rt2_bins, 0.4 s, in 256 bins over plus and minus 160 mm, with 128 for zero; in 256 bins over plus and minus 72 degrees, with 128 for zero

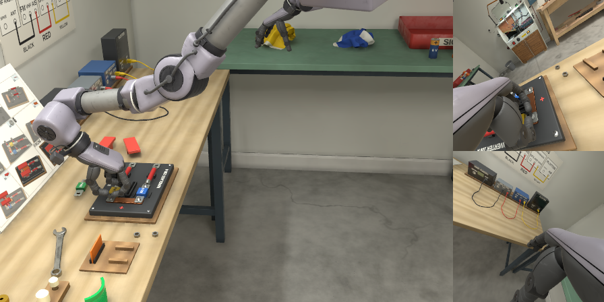R 408 -474 183, 0 0 -100, 100 0 0, 96, tips 15 -12 123, 26 105 124, 5 106 125, -16 106 122, -40 102 103. L 424 375 36, 0 -1 -100, 79 61 -1, 2, tips 15 -34 108, 22 -56 110, 5 -45 63, -12 -43 56, -28 -40 51. Base. Camera -372 1160 704, 46 -76 -46, -86 -50 -3

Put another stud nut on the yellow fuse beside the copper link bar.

0 128 128 128 128 128 128 0 128 128 128 128 128 128 128 128 128 128 128 128 128 128 128 129 127 130 128 128 132 249 126 135 130 129 121 132 128 128 128 128 128 128 128 128 128 128 128 128
